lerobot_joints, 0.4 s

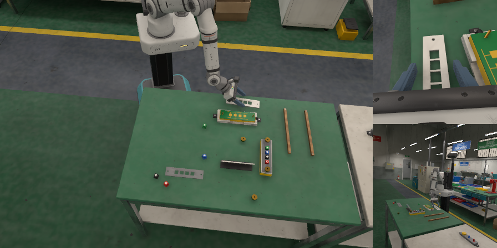R joints -25 55 110 -54 -41 -164, 565 360 24, 30 71 -63, 92 -38 0, 68. Torso joints 541. Base. Camera 1420 -135 1206, -54 12 -83, 20 98 0
{"j1.pos": -24.6, "j2.pos": 54.6, "j3.pos": 110.2, "j4.pos": -54.0, "j5.pos": -40.5, "j6.pos": -164.2, "grip.pos": 62, "t1.pos": 541.2, "forward.pos": 0.0, "left.pos": 0.0, "turn_left.pos": 0.0}

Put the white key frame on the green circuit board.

{"j1.pos": -24.7, "j2.pos": 55.6, "j3.pos": 109.6, "j4.pos": -53.4, "j5.pos": -40.8, "j6.pos": -164.7, "grip.pos": 62, "t1.pos": 541.2, "forward.pos": 0.0, "left.pos": 0.0, "turn_left.pos": 0.0}
